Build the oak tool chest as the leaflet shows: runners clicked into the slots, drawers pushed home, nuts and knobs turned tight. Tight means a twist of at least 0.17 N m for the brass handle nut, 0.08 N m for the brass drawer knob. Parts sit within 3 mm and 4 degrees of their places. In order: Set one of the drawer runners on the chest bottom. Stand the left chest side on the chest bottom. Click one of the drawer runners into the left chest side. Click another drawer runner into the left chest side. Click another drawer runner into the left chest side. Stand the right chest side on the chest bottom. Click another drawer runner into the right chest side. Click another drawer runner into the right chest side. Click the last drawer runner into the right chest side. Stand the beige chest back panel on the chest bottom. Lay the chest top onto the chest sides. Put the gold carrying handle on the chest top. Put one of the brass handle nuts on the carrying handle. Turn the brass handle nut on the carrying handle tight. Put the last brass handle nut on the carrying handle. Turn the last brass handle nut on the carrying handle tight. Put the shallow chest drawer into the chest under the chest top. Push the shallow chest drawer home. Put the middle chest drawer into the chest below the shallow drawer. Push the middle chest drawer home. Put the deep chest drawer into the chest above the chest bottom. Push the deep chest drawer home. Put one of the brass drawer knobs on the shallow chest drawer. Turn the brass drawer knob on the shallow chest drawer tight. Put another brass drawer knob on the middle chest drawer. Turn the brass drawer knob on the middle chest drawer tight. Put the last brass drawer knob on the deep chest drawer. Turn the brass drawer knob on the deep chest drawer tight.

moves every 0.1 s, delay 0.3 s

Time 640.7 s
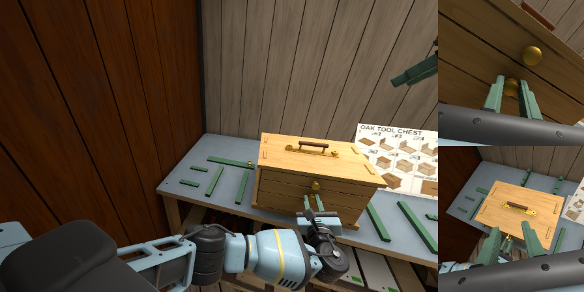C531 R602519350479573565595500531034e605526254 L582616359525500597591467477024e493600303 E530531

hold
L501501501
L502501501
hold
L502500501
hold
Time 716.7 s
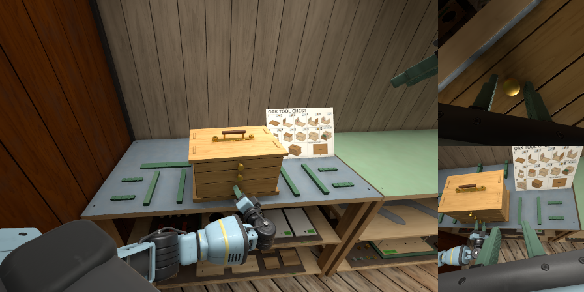C531 R602519350479573565595500531034e605527254 L521634384473511596439421492042e464613307 E530531

L500500500509499446500
L500500500509499447500
L500500501509499446500
L500500501509499446500
L500499500509498446500
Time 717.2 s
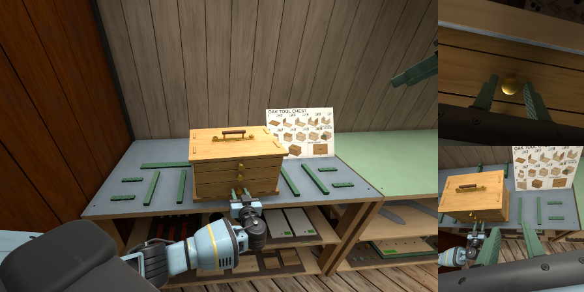C531 R602519350479573565595500531034e605527254 L521634384487515598401505486042e457619302 E530531

L500499499508498447500
L500500500507498447500e502504492
L499500500507498448500
L499500500507498447500
L500501500507498446500
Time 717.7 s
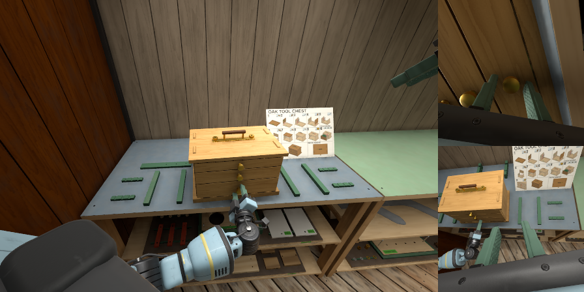C531 R602519350479573565595500531034e605527254 L521634384495505600453588493042e455624295 E530531

L500500500506498446500
L500500500506498446500
L500500500506498445500
L500500500505498445500
L500500500505499445500
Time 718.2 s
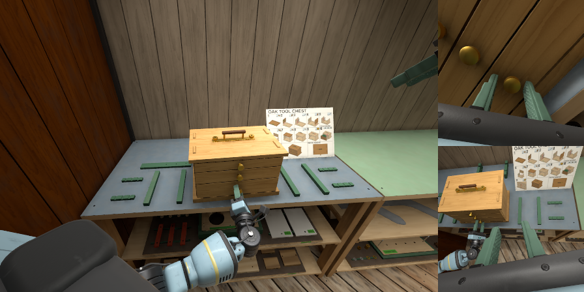C531 R602519350479573565595500531034e605527254 L521634384492497600548587507042e460625291 E530531

L499500500505500446500e505500498
L499500500505500446500
L499500500505500445500
L500501500505501445500
L500500500505501451500
